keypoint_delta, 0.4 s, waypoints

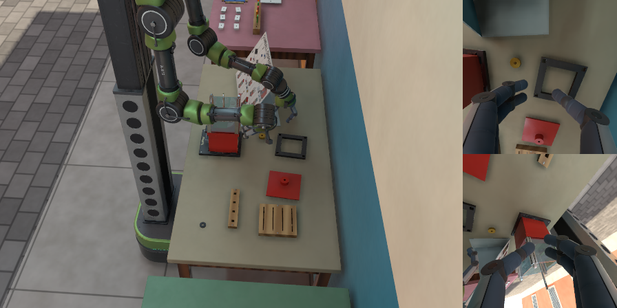R 73 1274 1280, -45 82 35, -84 -25 -49, 14, tips 0 -17 146, 12 15 147, -12 15 147. L 227 1396 1491, -5 100 -1, 100 5 -6, 38, tips 0 28 145, 12 -27 146, -12 -27 146. Base. Camera 1538, 0 74 68, 100 0 0

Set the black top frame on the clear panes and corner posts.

R494505480497498504495495508t500500500i500500500m500500500 L492609494508496498519502510i500500500m500500500 B500500500
